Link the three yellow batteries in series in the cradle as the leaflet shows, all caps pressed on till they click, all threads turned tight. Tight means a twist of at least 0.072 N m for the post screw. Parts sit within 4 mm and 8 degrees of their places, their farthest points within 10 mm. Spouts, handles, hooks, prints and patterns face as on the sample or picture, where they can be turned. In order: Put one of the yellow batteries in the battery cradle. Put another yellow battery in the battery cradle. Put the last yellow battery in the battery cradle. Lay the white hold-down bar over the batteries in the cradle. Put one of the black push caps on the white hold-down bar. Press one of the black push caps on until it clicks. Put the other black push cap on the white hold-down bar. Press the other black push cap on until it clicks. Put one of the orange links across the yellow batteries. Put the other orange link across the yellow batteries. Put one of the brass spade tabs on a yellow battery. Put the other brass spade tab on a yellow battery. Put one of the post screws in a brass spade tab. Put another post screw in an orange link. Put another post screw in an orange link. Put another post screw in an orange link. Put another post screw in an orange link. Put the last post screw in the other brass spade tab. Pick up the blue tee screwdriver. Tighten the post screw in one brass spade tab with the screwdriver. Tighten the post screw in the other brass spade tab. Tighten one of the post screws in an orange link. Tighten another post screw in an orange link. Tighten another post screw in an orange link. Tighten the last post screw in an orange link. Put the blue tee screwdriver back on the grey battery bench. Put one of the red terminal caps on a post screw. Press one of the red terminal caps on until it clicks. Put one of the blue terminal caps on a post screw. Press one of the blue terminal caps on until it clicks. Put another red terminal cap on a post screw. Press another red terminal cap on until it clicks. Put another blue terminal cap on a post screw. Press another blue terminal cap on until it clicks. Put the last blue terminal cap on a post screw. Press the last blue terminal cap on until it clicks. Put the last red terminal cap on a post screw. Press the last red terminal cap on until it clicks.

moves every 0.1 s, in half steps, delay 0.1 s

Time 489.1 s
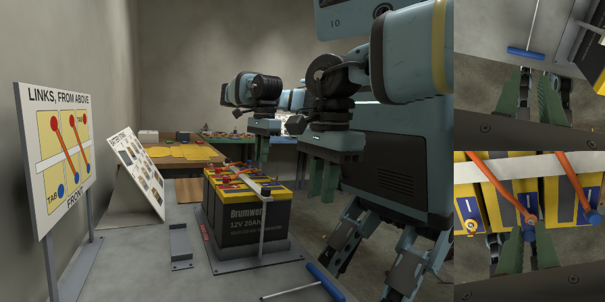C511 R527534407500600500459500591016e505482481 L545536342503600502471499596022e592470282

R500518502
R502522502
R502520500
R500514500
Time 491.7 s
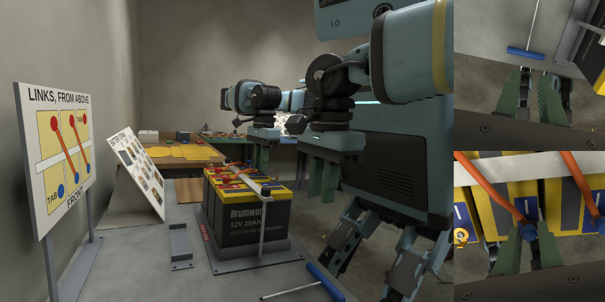C511 R527539408500600500460500591021e505485481 L545536342503600502471499596022e592470282

R500480500
R500488500
hold
R500500500
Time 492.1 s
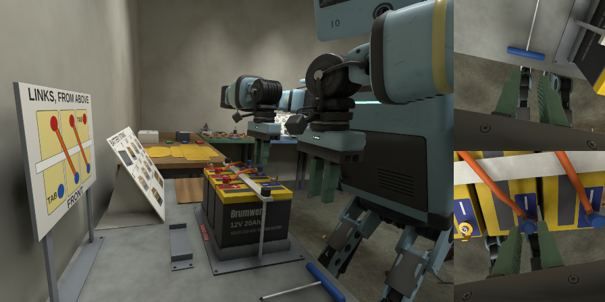C511 R527537408500600500460500591021e505483482 L545536342503600502471499596022e592470282

hold
R500500500500500500479
hold
hold
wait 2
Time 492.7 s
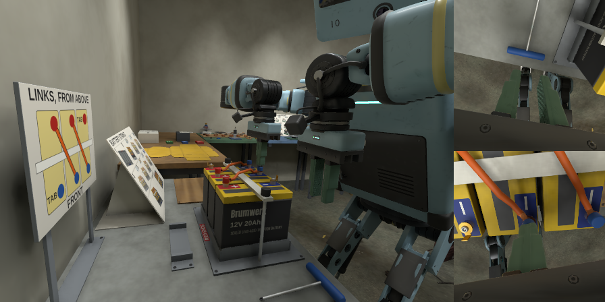C511 R527537408500600500460500591000e505483482 L545536342503600502471499596022e592470282

hold
R500506500
R500512500
R500516500
R500520500
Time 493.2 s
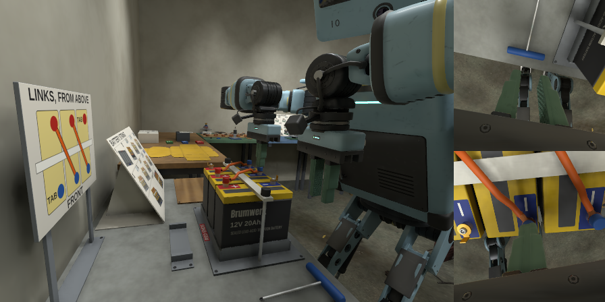C511 R527538408500600500460500591000e505484482 L546536342503600502471499596022e592470282

R500526500
R502530500
hold
hold
